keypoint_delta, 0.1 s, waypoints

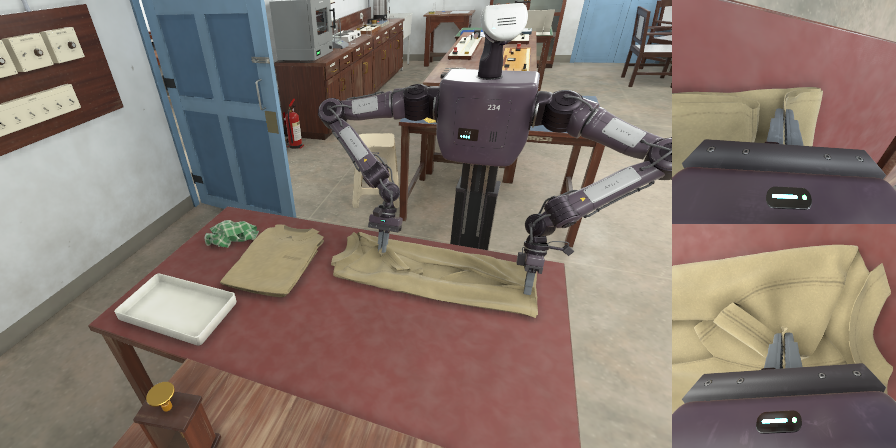R 106 878 1153, -16 91 -37, -91 1 41, 4. L 534 895 922, -15 92 -36, -35 -39 -85, 2. Base. Camera 932, -4 55 83, 100 7 0

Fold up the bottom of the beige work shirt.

R500501501496500500504500496 L501501501500500503497497495 B500499500
